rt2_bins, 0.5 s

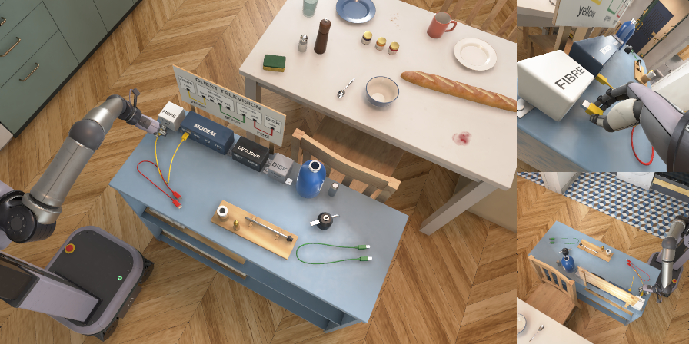R 585 -175 41, 23 -8 -97, -4 -100 7, 11, tips 13 28 104, 21 51 105, 6 52 104, -8 36 47. Base. Camera 63 -854 1352, 38 19 -91, 47 -88 1

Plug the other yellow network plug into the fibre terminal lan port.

0 129 128 128 128 127 127 255 128 128 128 128 128 128 128 128 128 128 128 128 128 128 128
